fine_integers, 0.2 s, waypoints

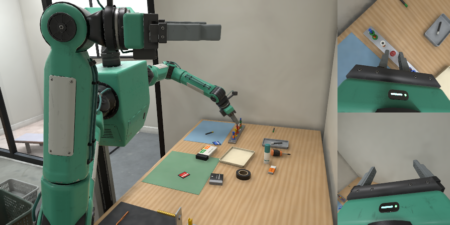R 484 -532 634, 96 27 -7, 27 -96 -5, 110. L 539 547 88, 50 21 -84, 38 -93 -1, 28. Base. Camera 532 -966 641, -24 92 -31, 97 24 -6
48399,-53165,63440,-21387,-2416,-19757,11000,53949,54699,8785,-28531,-5586,-8375,2785,0,0,0

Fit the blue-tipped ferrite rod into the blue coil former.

48363,-53189,63436,-21376,-2418,-19769,11000,53382,55693,10482,-28246,-5964,-8733,2785,9,-2,-2
